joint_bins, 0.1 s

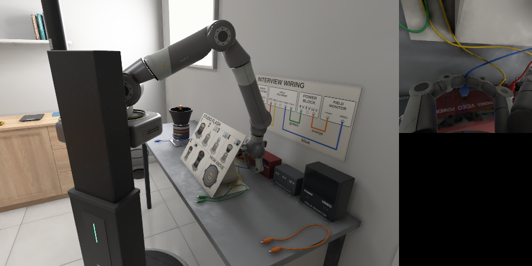R joints 57 56 7 98 4 32 -122, 441 -404 37, 15 12 -98, 64 75 19, 0, tips 0 -13 157, 30 127 155, 0 8 160, -30 126 155. Torso joints 873. Base. Camera -583 -602 579, 85 40 -33, 43 -90 1

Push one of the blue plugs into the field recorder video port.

127 128 128 127 128 129 128 0 128 128 128 128 128 128 128 128 128 128 128 128 128 128 128 128
